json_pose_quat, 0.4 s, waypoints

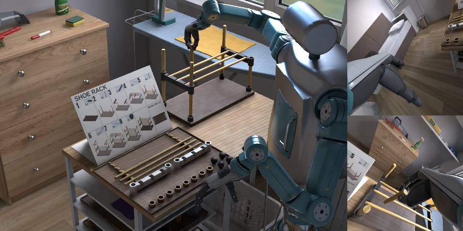R 341 -585 351, 0 1 -100, 42 -91 -1, 8, tips 15 34 124, 24 58 125, 6 56 125. L 444 311 234, 0 0 -100, -100 0 0, 96, tips 15 12 123, 21 -106 124, 4 -106 125. Base. Camera 811 1602 1362, -15 -84 -52, -98 17 0
{"right": {"position": [0.341, -0.585, 0.351], "rotation": [0.003, -0.977, -0.213, -0.002], "gripper": 0.008, "thumb": [0.015, 0.034, 0.124], "index": [0.024, 0.058, 0.125], "middle": [0.006, 0.056, 0.125]}, "left": {"position": [0.444, 0.311, 0.234], "rotation": [0.000, 0.707, -0.707, 0.000], "gripper": 0.096, "thumb": [0.015, 0.012, 0.123], "index": [0.021, -0.106, 0.124], "middle": [0.004, -0.106, 0.125]}, "base": [0.000, 0.000, 0.000]}

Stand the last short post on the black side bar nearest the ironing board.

{"right": {"position": [0.224, -0.673, 0.346], "rotation": [0.000, -0.996, -0.087, -0.004], "gripper": 0.000, "thumb": [0.016, 0.042, 0.121], "index": [0.023, 0.053, 0.124], "middle": [0.006, 0.053, 0.124]}, "left": {"position": [0.443, 0.311, 0.234]}}
